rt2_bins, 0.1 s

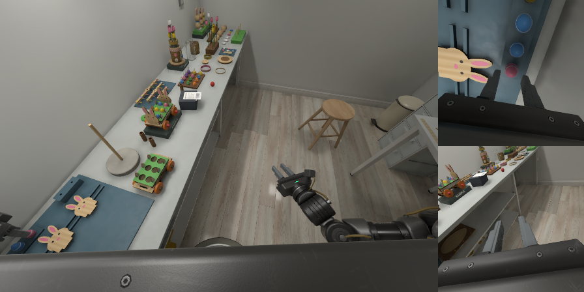R 441 -261 149, 91 25 -34, 27 -96 0, 30. L 247 739 69, 0 0 -100, 33 94 0, 40. Base. Camera 123 -3 751, 59 -2 -81, -3 -100 0

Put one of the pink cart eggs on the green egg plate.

0 128 128 128 128 128 128 186 128 127 122 128 128 128 162 128 128 128
